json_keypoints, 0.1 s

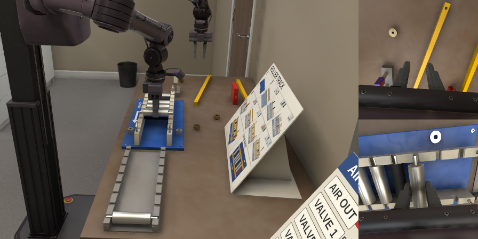R 409 -147 69, 0 0 -100, 0 -100 0, 27. L 584 398 144, 0 0 -100, 100 0 0, 32. Base. Camera 492 -1306 573, 0 91 -42, 100 1 3
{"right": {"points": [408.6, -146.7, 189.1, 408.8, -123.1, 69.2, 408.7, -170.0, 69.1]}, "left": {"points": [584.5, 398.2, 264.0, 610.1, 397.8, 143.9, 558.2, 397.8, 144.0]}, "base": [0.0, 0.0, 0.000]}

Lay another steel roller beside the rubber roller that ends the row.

{"right": {"points": [408.3, -146.2, 185.6, 408.4, -136.2, 65.6, 408.4, -156.2, 65.6]}, "left": {"points": [584.6, 398.4, 263.8, 610.3, 398.1, 143.8, 558.4, 398.2, 143.9]}, "base": [-0.1, 0.0, 0.000]}
